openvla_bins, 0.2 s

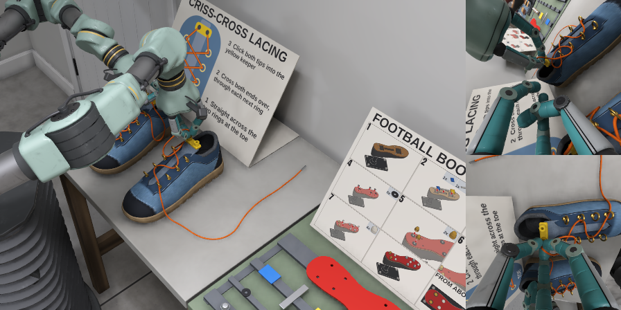R -103 -54 1293, 15 66 74, -97 23 -1, 0, tips 0 -10 147, 5 4 145, -4 4 144. L -159 -117 1335, 72 69 -7, -70 72 -5, 22, tips 0 -28 103, 12 -7 147, -12 -7 147. Base. Camera 1000, 0 -72 -70

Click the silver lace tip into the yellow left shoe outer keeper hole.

128 129 129 128 128 128 1 128 130 127 126 125 126 128 125 127 128 128 128 128 128 128 38 128 128 128 128 128 128 128 128 128 128 128 128
